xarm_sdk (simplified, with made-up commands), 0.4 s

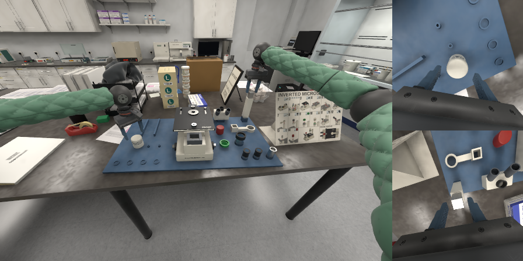R 943 -369 1127, 0 0 -100, -2 100 0, 46. L 699 309 990, 0 0 -100, -73 69 0, 76. Base. Head -1 36. Camera 152 -2 1418, 80 -2 -60, -3 -100 0
right.set_servo_cartesian([943.2, -369.0, 1127.0, -180.0, -0.2, -178.6])
right.set_gripper_position(357)
left.set_servo_cartesian([699.0, 309.0, 990.4, 179.9, 0.0, -133.3])
left.set_gripper_position(587)
base.move(0.0, 0.0, 0.0)
head.move(-1.5, 36.4)

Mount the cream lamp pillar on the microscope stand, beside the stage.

right.set_servo_cartesian([943.3, -368.9, 1097.2, -180.0, -0.2, -178.4])
left.set_servo_cartesian([699.1, 308.9, 990.4, 179.9, 0.1, -133.3])
